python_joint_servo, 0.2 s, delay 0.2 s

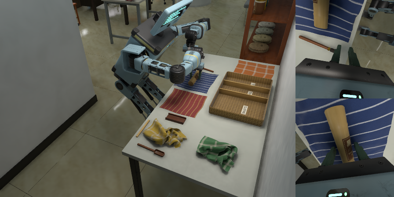R joints 122 14 -86 105 89 -94 3, 436 5 830, 0 0 -100, 100 -3 0, 58. L joints 132 40 -83 137 103 -94 7, 344 136 892, 0 0 -100, -100 1 0, 24. Torso joints 297. Base. Camera 907 -1525 1825, -41 69 -60, 88 47 -7
right.servo_j([2.123, 0.238, -1.507, 1.830, 1.547, -1.635, 0.049])
right.gripper.move(0.058)
left.servo_j([2.298, 0.700, -1.442, 2.384, 1.792, -1.642, 0.122])
left.gripper.move(0.024)
torso.move(0.297)
base.move(0.000, 0.000, 0.000)

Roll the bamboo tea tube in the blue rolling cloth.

right.servo_j([2.149, 0.240, -1.507, 1.834, 1.575, -1.635, 0.052])
left.servo_j([2.295, 0.701, -1.444, 2.385, 1.789, -1.641, 0.122])
left.gripper.move(0.023)
torso.move(0.298)
